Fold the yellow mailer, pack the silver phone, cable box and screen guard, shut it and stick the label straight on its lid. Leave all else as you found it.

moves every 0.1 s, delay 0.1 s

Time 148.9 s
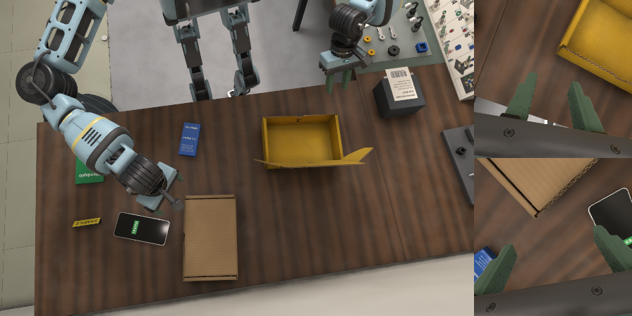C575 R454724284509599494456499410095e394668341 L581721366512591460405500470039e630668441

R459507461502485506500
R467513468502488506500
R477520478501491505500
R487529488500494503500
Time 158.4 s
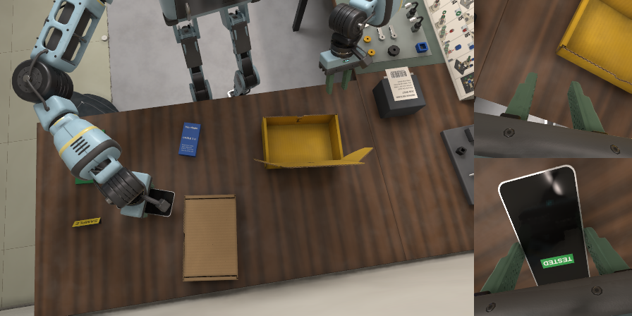C575 R437731285499600500483500401074e390670344 L581721366512591460405500470039e630669441

R494475506
R497487503
hold
hold
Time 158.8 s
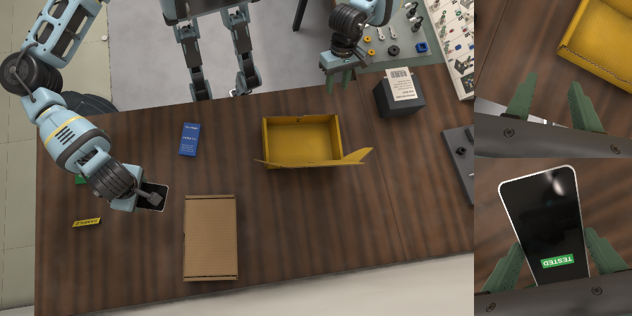C575 R435723287499600500483500401074e386666346 L581721366512591460405500470039e630669441

hold
B502504497
B504511491
R501499500 B507518484
R502499501500500500500 B510524478
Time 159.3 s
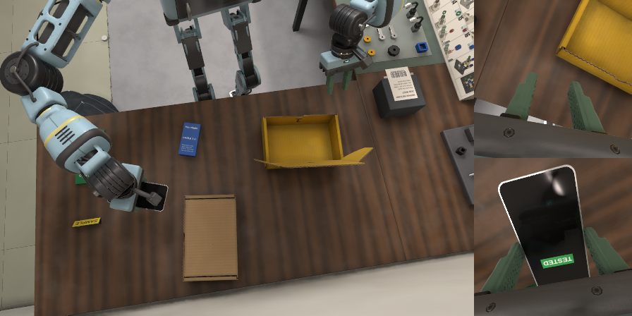C575 R435723288499600500482500402074e387666347 L582720365512591459404500471039e632669439

B512529474
B513532472
B514532472
B513531473
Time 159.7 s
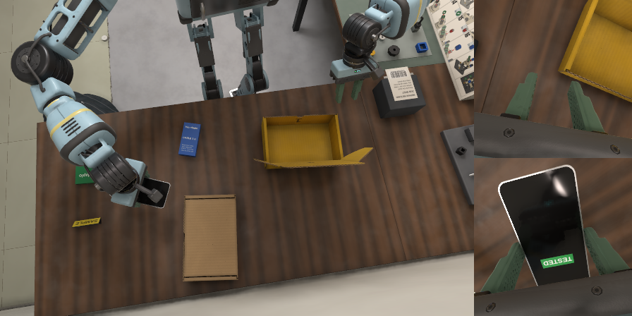C575 R437723291499600500475500403074e392666353 L589721357509591459402500478039e643669428

B512528476
B509523480
B507516485
B504509492
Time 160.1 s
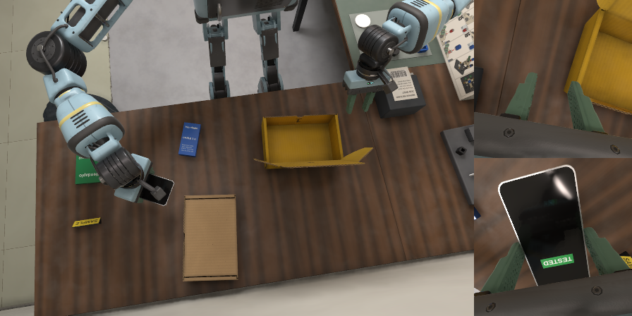C575 R439723294499600500468500405074e399666359 L595721348506591458401499485039e655669415

hold
hold
R499499500
hold
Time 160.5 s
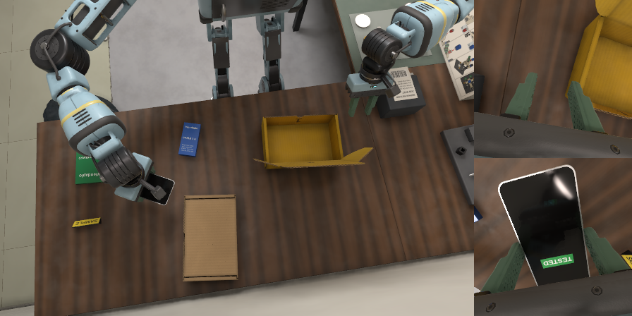C575 R439723294499600500466500406074e400666360 L596721346505591458401500487039e657669412

hold
hold
hold
R508499508500499500500 L510498502
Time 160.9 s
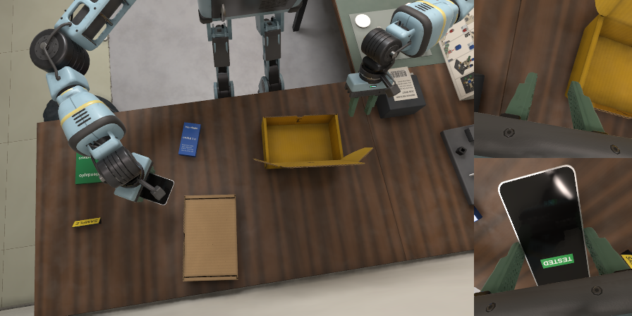C575 R439723294499600500466500406074e400666360 L596721347505591458401500487039e657669412

R517499516500498500500 L523496503
R528499527500497500500 L538494506
R537499535500496500500 L546493507
R543499541500495500500 L535494505
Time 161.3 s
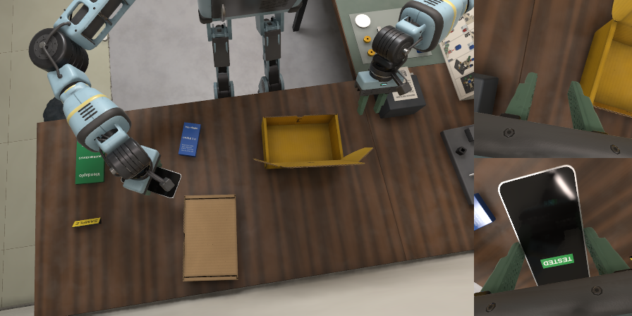C575 R446723301499600500469500405074e399667362 L605719348505591458401500487039e660664421

R546500544501494499500 L517497503
R547500544501494499500e509506494
R548499543501494500500e514506489
R550499539501494500500e521510485
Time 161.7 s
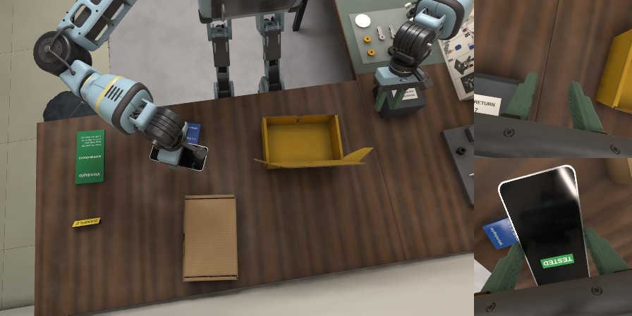C575 R465723319499600500477500403074e401670361 L615718349505591458401500487039e663659429

R552500535501494500500e530512481
R556499527500495499500e539512478
R559500520500495499500e547512476
R561500514500494500500e554511476
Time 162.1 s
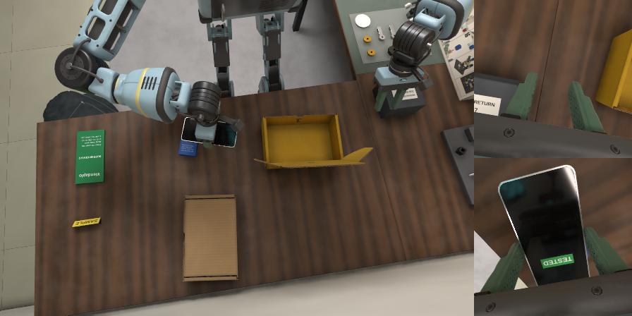C575 R487723334499600500485500401074e413674353 L615718349505591458401500487039e663659429

R563500510500494500500e559508479
R564499508500495499500e561505484
R564499507500495499500e562503489
R564500507500494500500e563501493
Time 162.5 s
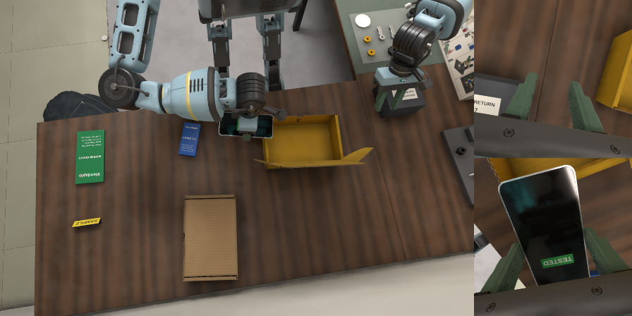C575 R514723339500600500493500400074e439678344 L615718349505591458401500487039e663659429

R563500508500494500500e562499497
R560500508500495499500e558497502
R555499506500495499500
R543499504499496499500
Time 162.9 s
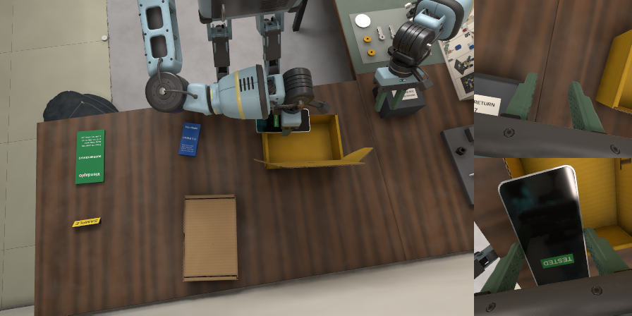C575 R541723342499600500501500400074e466678342 L615718349505591458401500487039e663659429

R529500503499497499500
R514500501
hold
hold
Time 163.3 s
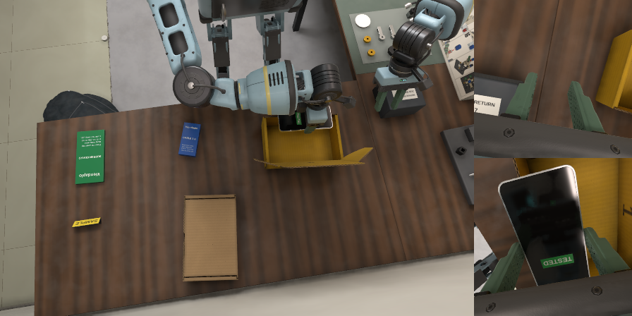C575 R555723343500600500506500400074e479676345 L615718349505591458401500487039e663659429

hold
hold
hold
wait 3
R501502490
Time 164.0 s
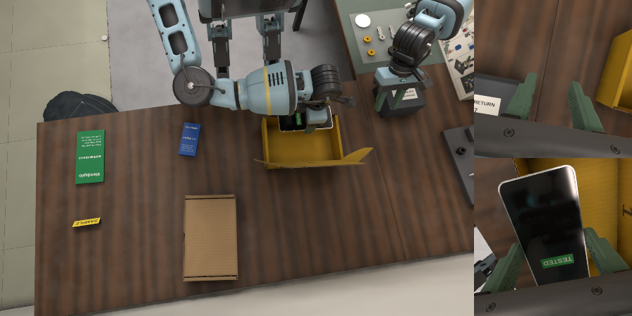C575 R555723343500600500506500400074e479676345 L615718349505591458401500487039e663659429

R502506481
R502510477500501500500
R501515480
R500522487
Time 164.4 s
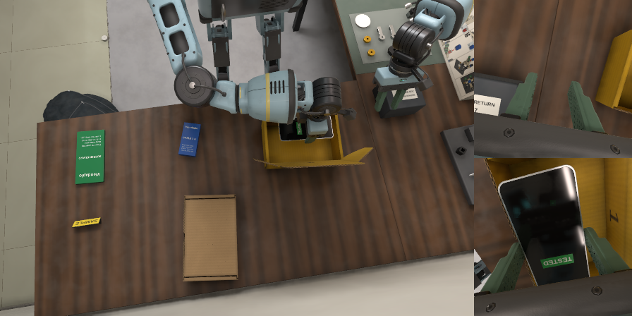C575 R556727335500600500505500400074e479676345 L615718349505591458401500487039e663659429

R500528495
R500529499
R500528500
R500526500
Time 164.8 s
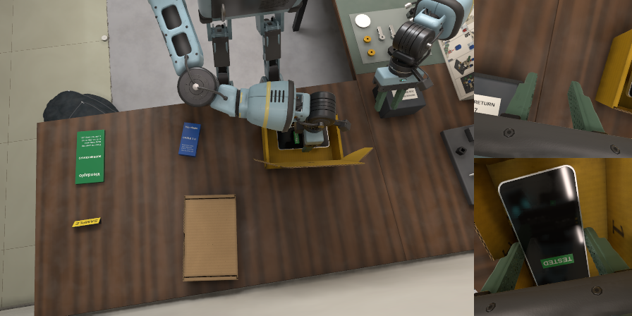C575 R556739333500600500505500400074e480681347 L615718349505591458401500487039e663659429

R500522500
R500512500
hold
hold
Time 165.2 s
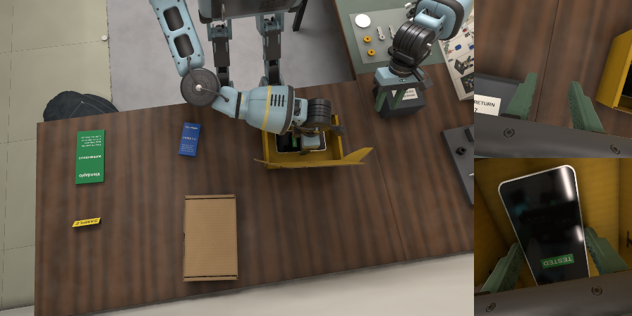C575 R556747333500600500505500400074e481685349 L615718349505591458401500487039e663659429

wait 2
R500501500
R500503500
R500504500e501498499
R500504500
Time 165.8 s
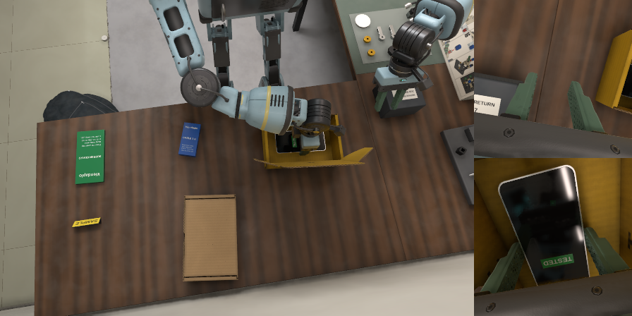C575 R556747333500600500505500400074e481685350 L615718349505591458401500487039e663659429

R500503500
R500504501
R500505500
R500500500500500500500
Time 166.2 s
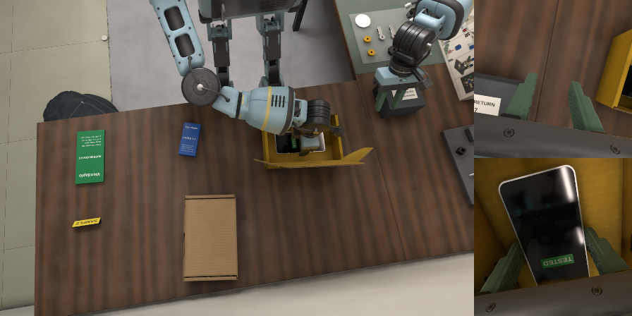C575 R556749333500600500505500400074e481685350 L615718350505591458401500487039e663659429

hold
hold
hold
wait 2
R500500500500500500512
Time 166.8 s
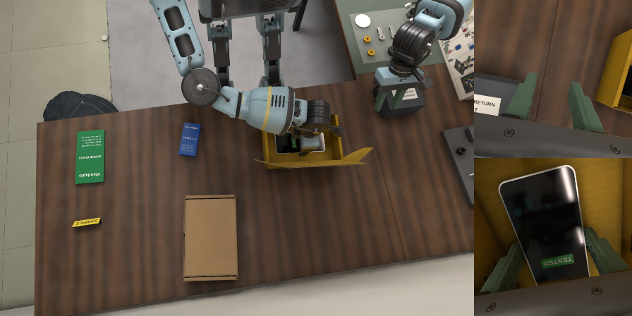C575 R556749333500600500505500400074e481685350 L615718349505591458401500487039e663659429

hold
hold
hold
hold
R500496500
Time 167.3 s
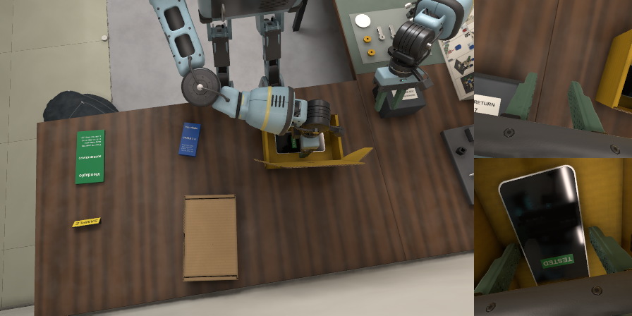C575 R556749333500600500505500400086e481685350 L615718349505591458401500487039e663659429

R500491500
R500479500
R500467500
R500459502
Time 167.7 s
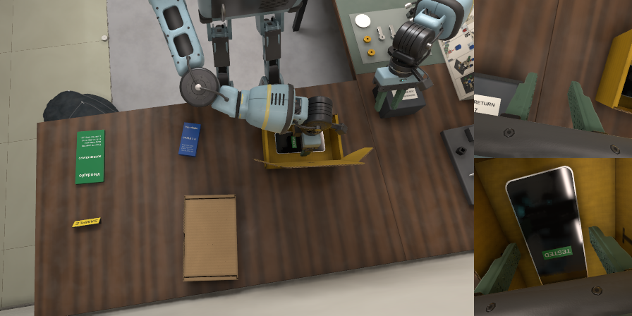C575 R556742333500600500505500400086e481683348 L615718349505591458401500487039e663659429

R500459507501500500500
R497465519501501500500
R493472531500503500497e491494495
R479481528500511500500e480500494
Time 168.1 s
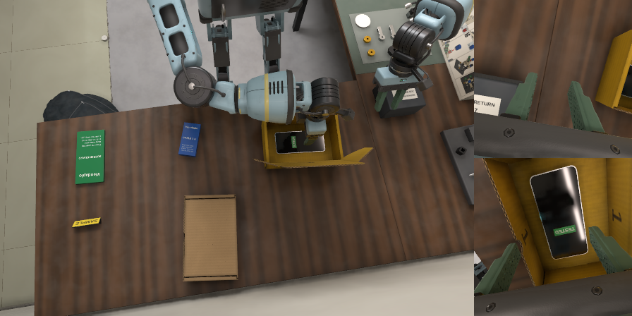C575 R555726339500600500504500400086e479678345 L615718349505591458401500487039e663659429

R463490515501520501500e466506494
R450499503501528501500e453510496
R442502495501533500500e443501495
R438504492501535500500e437499498
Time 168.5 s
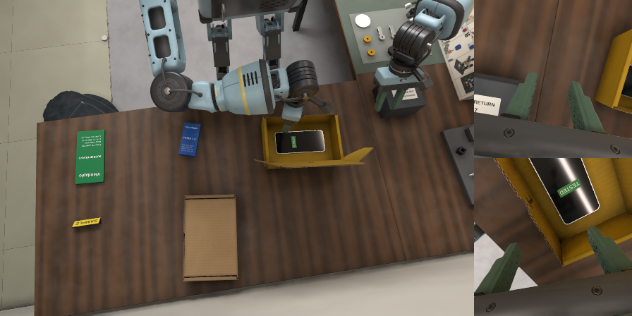C575 R538722344500600499472499404083e465679343 L615718349505591458401500487039e663659429

R437504492501536501500e438503505
R437504492501536501500e439505511
R438504491501535501500
R438505492501535501500
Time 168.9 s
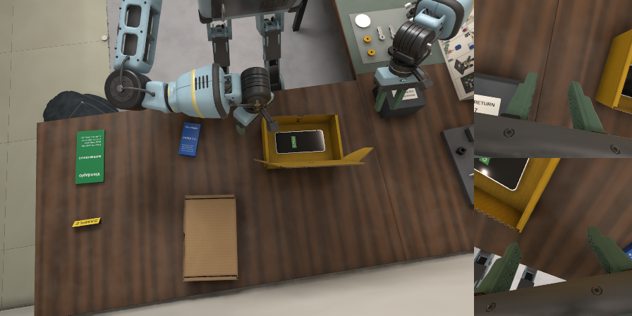C575 R511723341500600500427500432083e438680345 L615718349505591458401500487039e663659429

R438503492500535500500
R438503492500535500500
R438504492501534501500
R445508493501530501500e456489530
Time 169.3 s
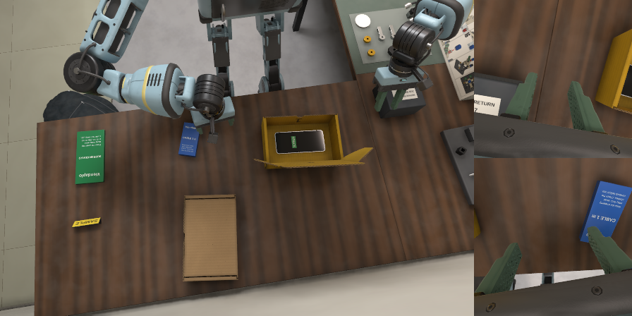C575 R484725338501600500402501479083e413680356 L615718349505591458401500487039e663659429

R455513494500525501500e466490526
R470522497500517501500
R484531498500509500500
R493532499500504500500
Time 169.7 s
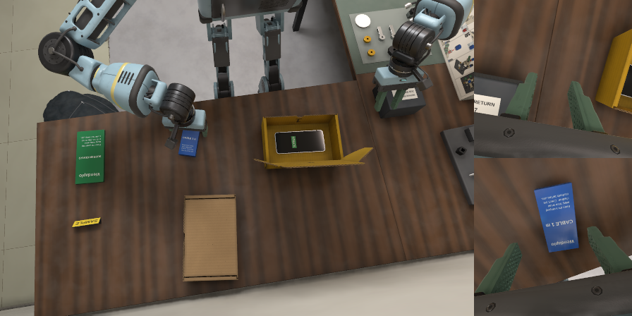C575 R467732336500600501401500511083e398677367 L615718350505591458401500487039e663659429

R497529500
R500519500
hold
R501501500
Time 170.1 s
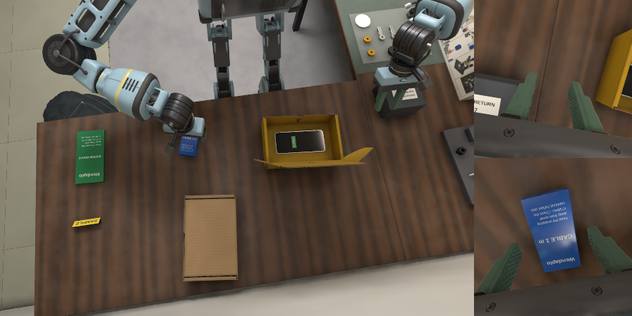C575 R466743336500600501401500513083e397681370 L615718349505591458401500487039e663659429

hold
hold
R499501500
R498503500500501500500
R498504500
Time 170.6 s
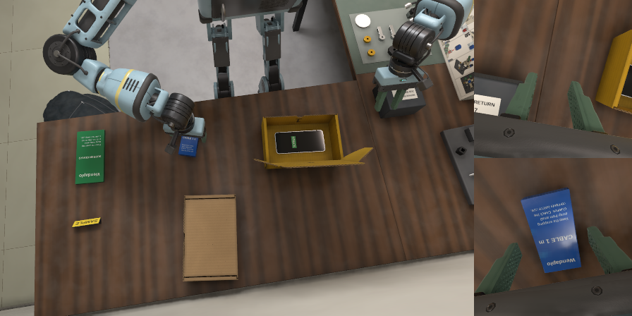C575 R466743336500600501401500513083e398681370 L615718349505591458401500487039e663659429

R498505500
R499505500
R499505501
R500505501
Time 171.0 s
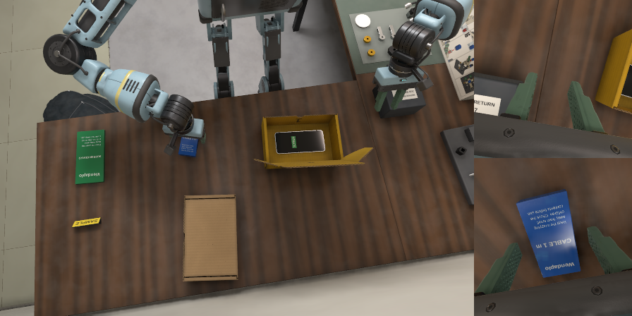C575 R465745336500600501401500514083e397681370 L615718349505591458401500487039e663659429

R500506500
R500506499
R500505500
R500505500
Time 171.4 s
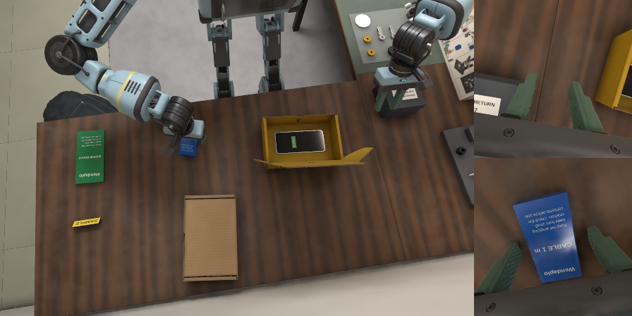C575 R465748336500600501401500514083e398682371 L615718349505591458401500487039e663659429

R500505500
R500505500
R500505500
R500505500
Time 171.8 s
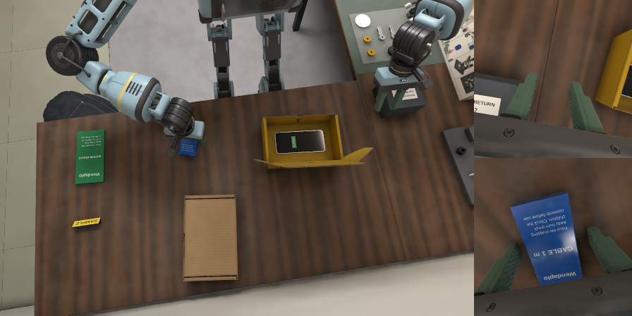C575 R465750336500600501401500514083e398683371 L615718349505591458401500487039e663659429

R500500500500500500497
R500500500500500499497
hold
R500500500500500500500
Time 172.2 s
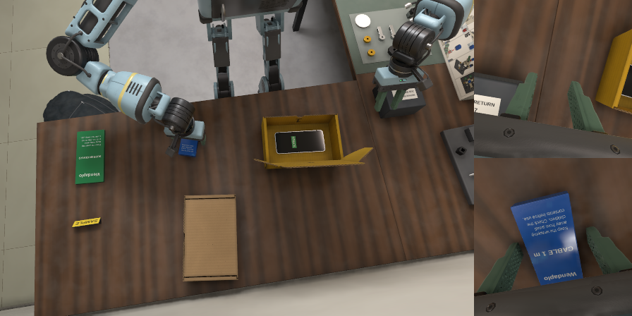C575 R465750336500600501401500514080e398683371 L615718349505591458401500487039e663659429

hold
hold
R500499500500500500497
hold
R500499500500500500497
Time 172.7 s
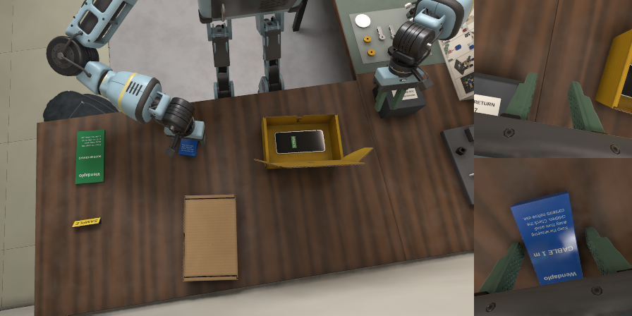C575 R465750336500600501401500514077e398683371 L615718349505591458401500487039e663659429

hold
R500500500500500500497
hold
R500500500500500500497
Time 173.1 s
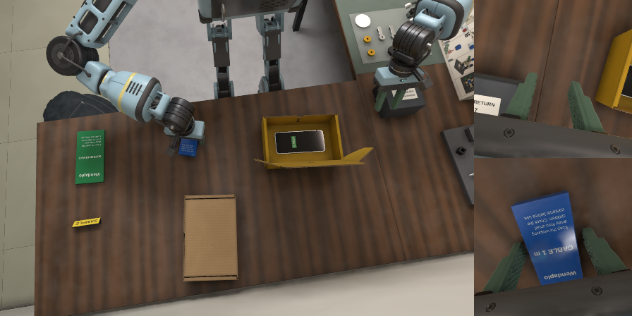C575 R465749336500600501401500514071e398683371 L615718349505591458401500487039e663659429

hold
R500500500500500500497
hold
R500500500500500500497
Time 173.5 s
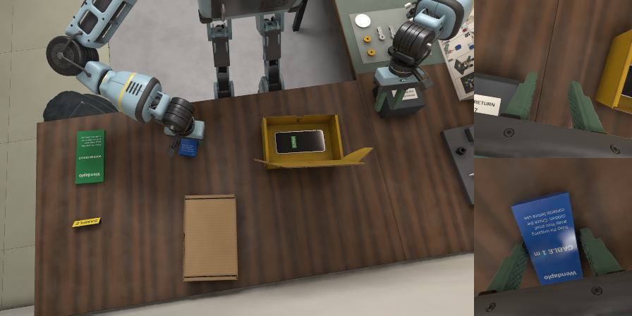C575 R465749336500600501401500514065e398683371 L615718349505591458401500487039e663659429

hold
R500500500500500500497
hold
R500500500500500500497
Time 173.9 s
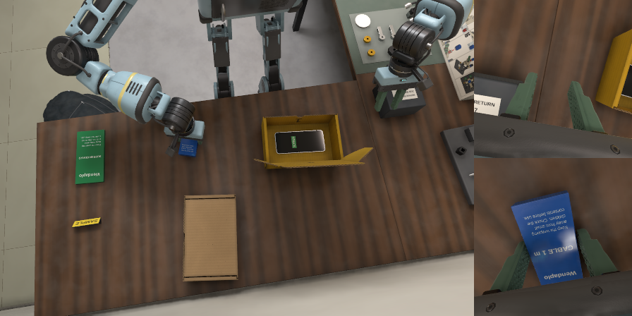C575 R465749336500600501401500514059e398683371 L615718349505591458401500487039e663659429

hold
R500500500500500500497
hold
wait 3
R500490500
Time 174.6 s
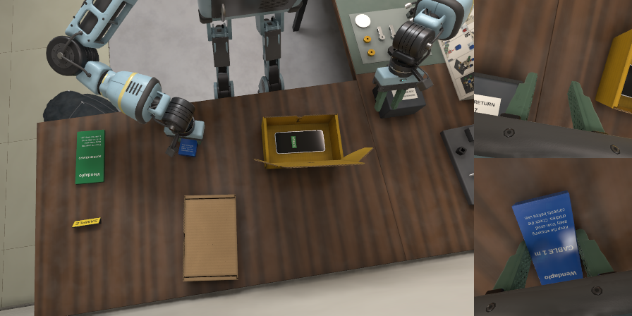C575 R465749336500600501401500514054e398683371 L615718349505591458401500487039e663659429

R500479500
R500466499
R502458500
R508457500500496500500
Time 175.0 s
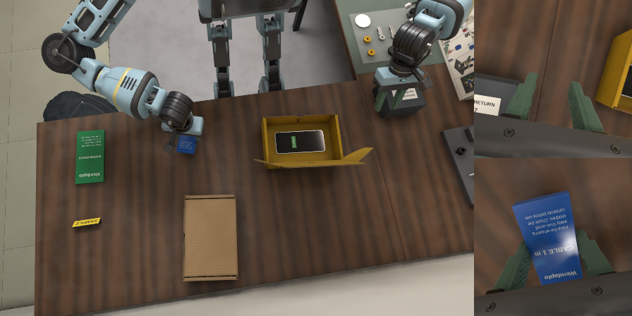C575 R465738336500600500401500514054e397680370 L615718349505591458401500487039e663659429

R516462501500491500500
R531473503500483500500
R544483504500475500500e533503471
R556493505500468500500e545506467
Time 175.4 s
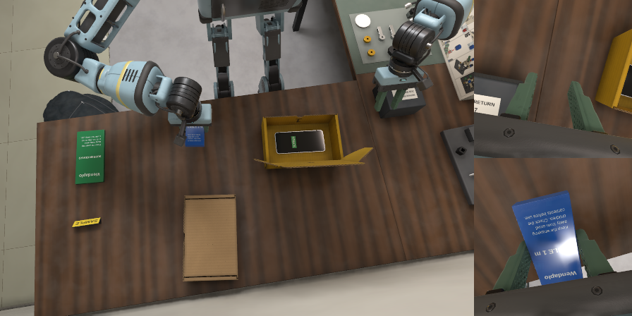C575 R475724337500600500400500495054e401677364 L615718350505591458401500487039e663659429

R562498505500465500500e553508467
R565500506500463500500e558507470
R566500505500463499500e560503474
R566500505500463499500
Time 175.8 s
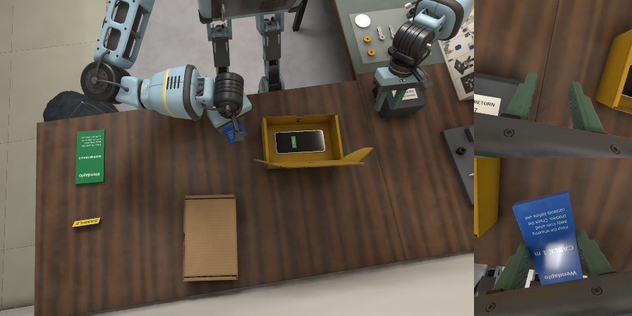C575 R502723339499600500417500445054e423680350 L615718349505591458401500487039e663659429

R565500506500463500500
R564500506499463499500
R564500506499463499500
R561500505499465499500
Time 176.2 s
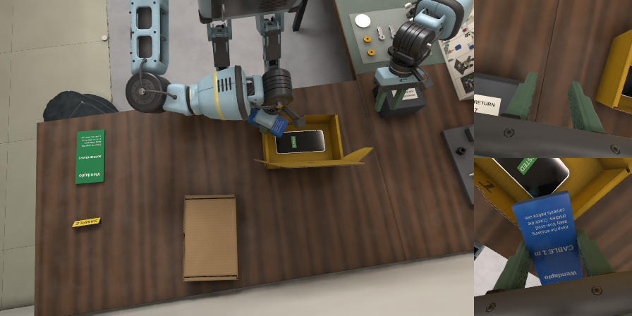C575 R530723341500600500459500409054e451679343 L615718349505591458401500487039e663659429

R556500505500468499500
R544500504500475499500
R530500503500482499500
R514500501499491499500
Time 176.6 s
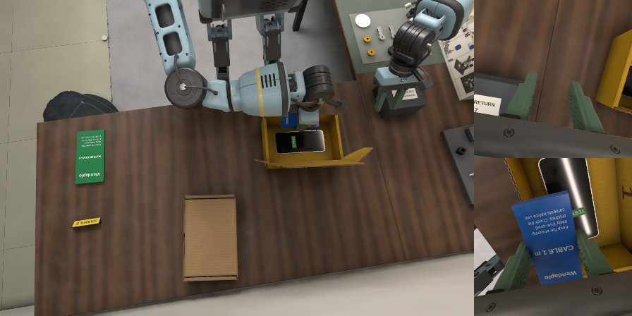C575 R552723343500600500501500400054e474676343 L615718349505591458401500487039e663659429

R504500500
hold
hold
R501503488
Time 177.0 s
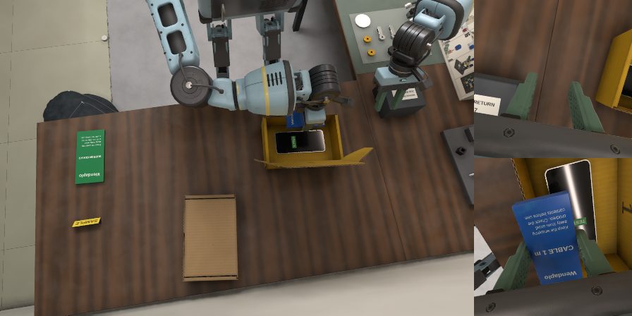C575 R554723343500600499506499400054e477675344 L615718349505591458401500487039e663659429

R501508477e502496499
R501515476
R501522481
R500529490
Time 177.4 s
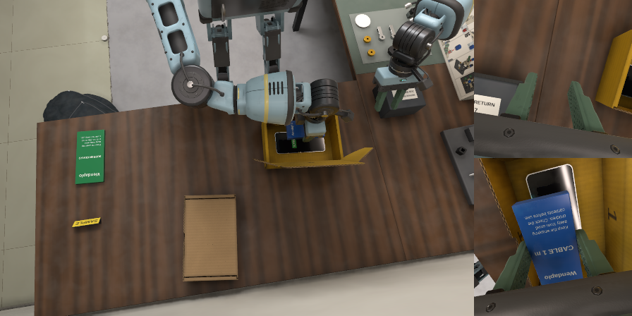C575 R555728335500600500505500400054e478674344 L615718349505591458401500487039e663659429

R500533496
R500532499
R500527500
R500516501
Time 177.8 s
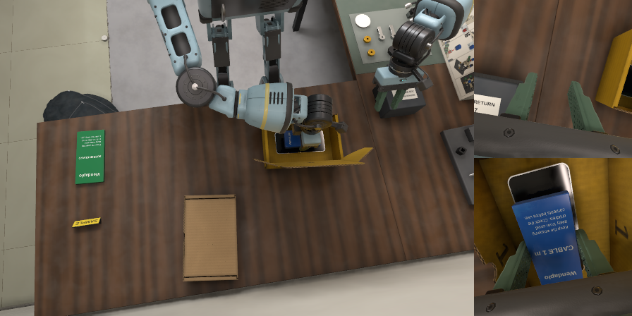C575 R555742333500600500505500400054e479680347 L615718349505591458401500487039e663659429

hold
hold
hold
R500501500
R500503500
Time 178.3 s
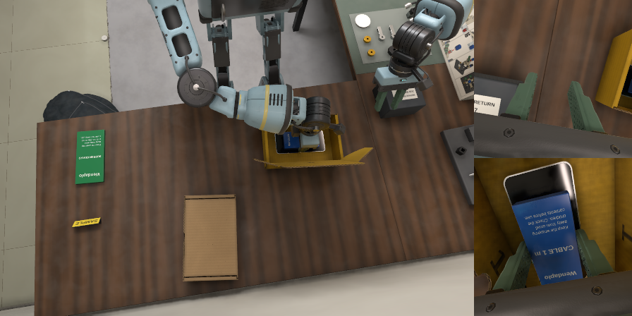C575 R555744333500600500505500400054e479682348 L615718349505591458401500487039e663659429

R500504500
R500504500
R500505500
R500505500
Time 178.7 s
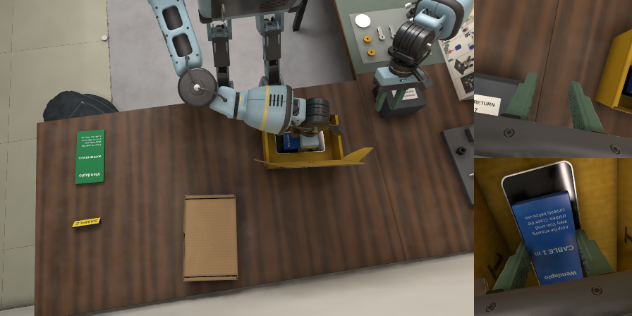C575 R555746333500600500505500400054e480683348 L615718349505591458401500487039e663659429

R500500500
hold
hold
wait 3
R500499500500500500513
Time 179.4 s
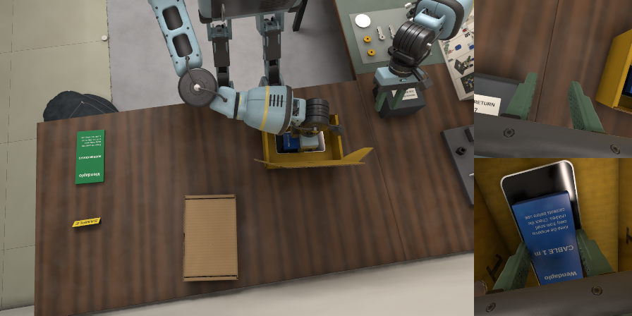C575 R555746333500600500505500400054e480683348 L615718349505591458401500487039e663659429

hold
R500500500
hold
hold
R500496500
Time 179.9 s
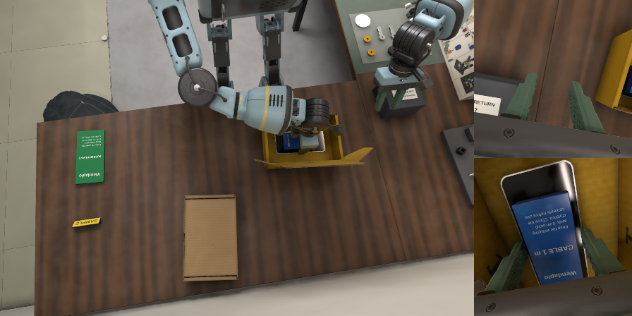C575 R555746333500600500505500400067e480683348 L615718349505591458401500487039e663659429

R500489500
R500476499
R500464500
R500459508
